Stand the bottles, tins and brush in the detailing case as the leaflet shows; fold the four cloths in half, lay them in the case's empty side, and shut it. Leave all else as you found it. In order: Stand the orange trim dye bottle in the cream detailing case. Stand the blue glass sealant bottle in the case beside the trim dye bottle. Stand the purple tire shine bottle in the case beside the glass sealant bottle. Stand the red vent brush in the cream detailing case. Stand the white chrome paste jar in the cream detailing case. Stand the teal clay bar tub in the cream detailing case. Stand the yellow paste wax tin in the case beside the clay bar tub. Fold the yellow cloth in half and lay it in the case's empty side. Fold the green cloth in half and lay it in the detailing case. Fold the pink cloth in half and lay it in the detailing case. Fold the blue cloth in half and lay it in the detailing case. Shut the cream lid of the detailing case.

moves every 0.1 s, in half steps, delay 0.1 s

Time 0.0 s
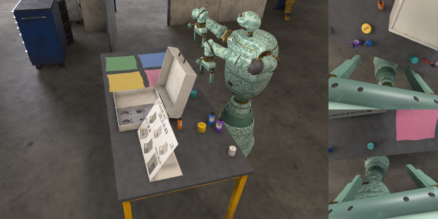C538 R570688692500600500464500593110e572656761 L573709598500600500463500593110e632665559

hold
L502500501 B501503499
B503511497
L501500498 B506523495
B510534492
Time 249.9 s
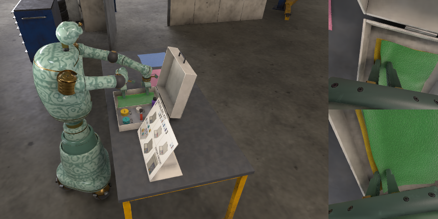C538 R425786655500600500524500403016e430708587 L470787666500600500525500403016e404716691

hold
R498492502500500500493 L500492500500500500493
R498482502 L500482500
R498464502500500500508 L498464502498500500508
R498448498500500500515 L495448503498500500516
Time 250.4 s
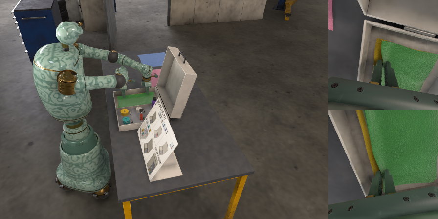C538 R425784655500600500524500403008e431707586 L471785666500600500525500403008e404715691

R501434486e520464480 L489434512500496500500e495462534
R504428468500500500509 L481428525500490500513
R511436443 L466438546500482502500
R516448422500500502509 L456452569500476502512
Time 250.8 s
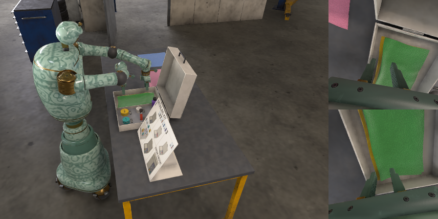C538 R426770651501600501524500403032e437697579 L468771670501600500529499404037e401707702

R520454408 L452462580500472502500
R521456404498500502509 L452466576500472502505
R519456404 L462474558500480502500
R519460406500500500504e517474403 L475482536500488500500
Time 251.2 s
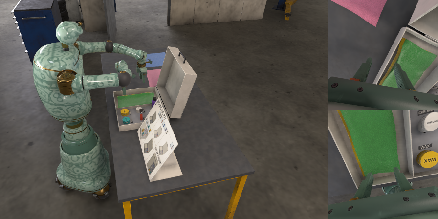C538 R430761634500600501524501403050e443691564 L459764684500600500545499411054e394703714

R521468402e510480400 L488492518500494500500
R524476401e503480401
R524484399e497482404
R524492399e489488400
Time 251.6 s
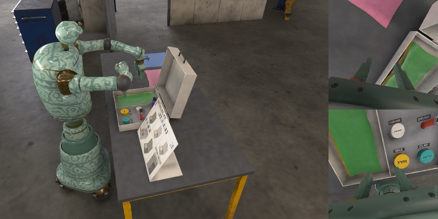C538 R434754614500600501524501403054e445685543 L456762689500600499550499413054e390702718

R524494399e481490398
R525494397
R524494399
R522496409
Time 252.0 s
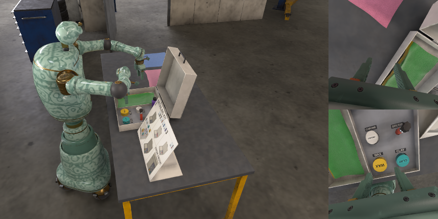C538 R439753593500600501525501403054e441683521 L456762689500600499550499413054e390702718

R516498430
R511498455 L498498500
R504498478
hold
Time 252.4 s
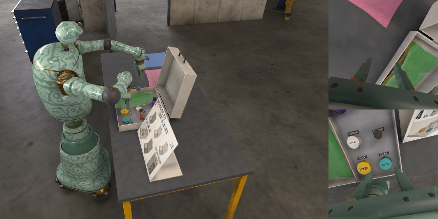C538 R443752578500600501524501403054e435682506 L456762689500600499550499413054e390702718

hold
R500500500
hold
B499504497
B498511493
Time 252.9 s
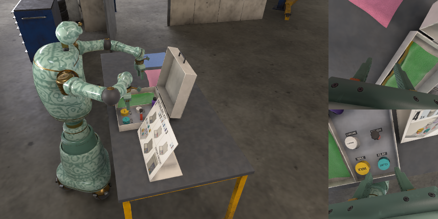C538 R443752577500600500524500403054e434682507 L456762689500600499550499413054e390702718

B497520488
B496528483
B495535478
B494541474
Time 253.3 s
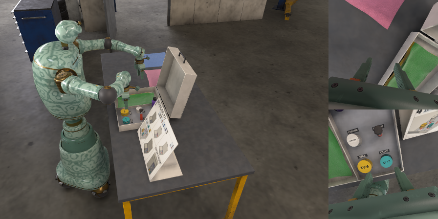C538 R440752581500600500521500402054e429682510 L456762692500600500547500412054e391702723

B494546471
B493552467
B493555466
B492557464
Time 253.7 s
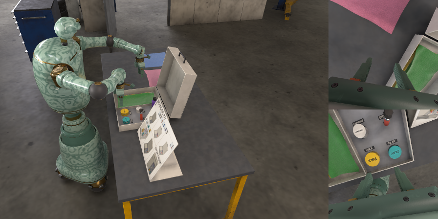C538 R430752591500600500512500401054e410682524 L456762701500600500538500408054e395702740

B492556464
B493556465
B493553467
B493550468
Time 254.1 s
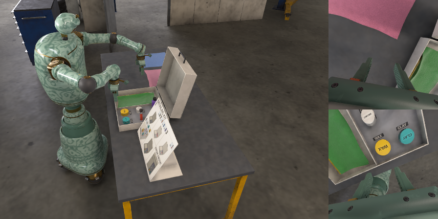C538 R421752603500600500503500400054e397682536 L457762709500600499530499405054e399702752

B493547470
B494541475
B495534479
B497527483
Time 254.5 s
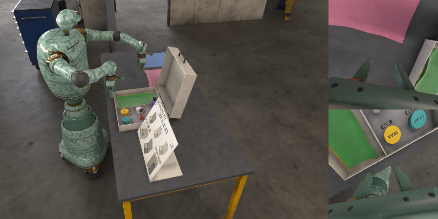C538 R413752616500600500493500400054e382682552 L459762718500600499521499402054e406702766

B498519488
B498510493
hold
hold
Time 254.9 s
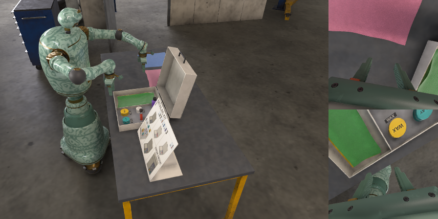C538 R411752620500600500490500400054e379682556 L461762720500600499518499402054e408702770

hold
hold
hold
hold
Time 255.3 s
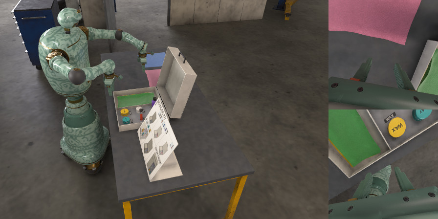C538 R411752619500600500490500400054e378682555 L460762720500600499518499402054e408702769

hold
hold
hold
L503502504
L508508511
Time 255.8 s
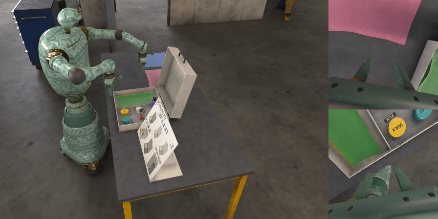C538 R411752619500600500490500400054e378682555 L460762720500600499518499402054e408702769

L517518520
L525526529
L532532536
L534536539
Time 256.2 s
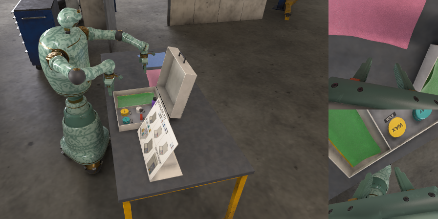C538 R411752619500600500490500400054e378682555 L465766725500600499518499402054e408705768

L537538541
L537538541
L539538543502498498500
L537540541
